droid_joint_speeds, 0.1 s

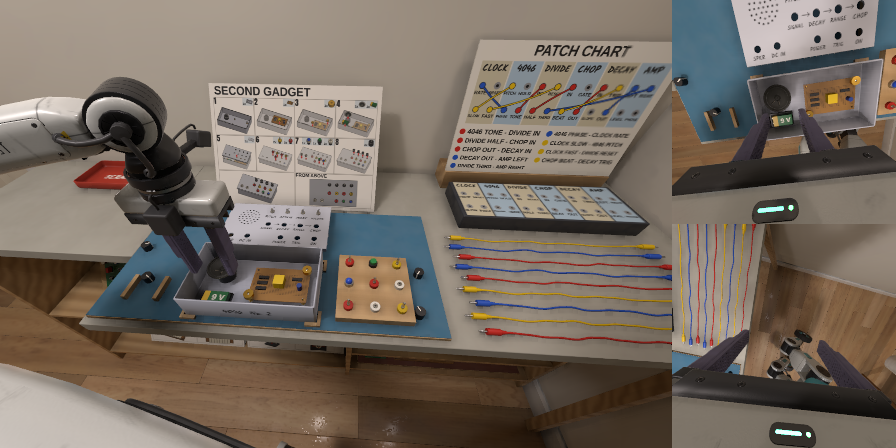R joints 163 79 -128 117 -63 115 -70, 300 -386 254, 0 0 -100, -94 -33 0, 128. L joints 100 76 -93 128 -83 94 -114, 341 310 92, 0 0 -100, 24 -97 0, 54. Torso joints 305. Base. Camera 148 25 458, 68 21 -70, 30 -95 0

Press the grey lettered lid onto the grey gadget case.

[0.00, 0.00, 0.00, -0.01, 0.00, 0.01, 0.00, 0.00, 0.22, -0.60, -0.37, -0.90, 0.02, -0.16, -0.32, 0.58, -0.003, 0.000, 0.000, 0.00]
